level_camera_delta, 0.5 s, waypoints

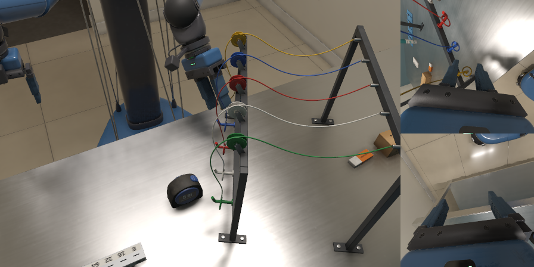R -440 565 584, -2 100 -9, 93 5 35, 94. L 43 570 585, 38 80 -47, -58 60 55, 40. Base. Camera 659, 0 76 65, 100 0 0

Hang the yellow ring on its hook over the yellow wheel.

R500500500 L467473512500501498500 B500500500
